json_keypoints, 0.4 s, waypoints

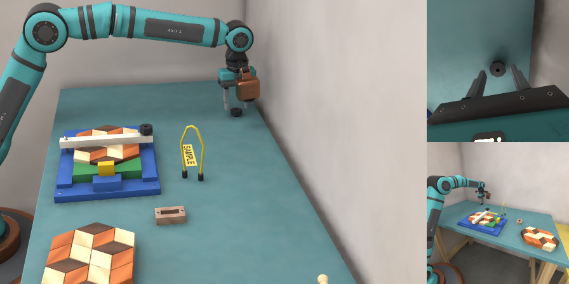R 883 -203 37, 0 0 -100, 98 -18 0, 52. Base. Camera 111 -1746 757, 37 82 -44, 91 -41 0
{"arm": {"points": [883.0, -202.8, 156.7, 847.6, -196.7, 36.6, 918.8, -209.8, 36.7]}, "base": [0.0, 0.0, 0.000]}

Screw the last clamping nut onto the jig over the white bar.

{"arm": {"points": [883.2, -202.1, 138.0, 847.8, -196.2, 17.9, 918.9, -209.6, 18.1]}, "base": [0.1, -0.3, -0.001]}
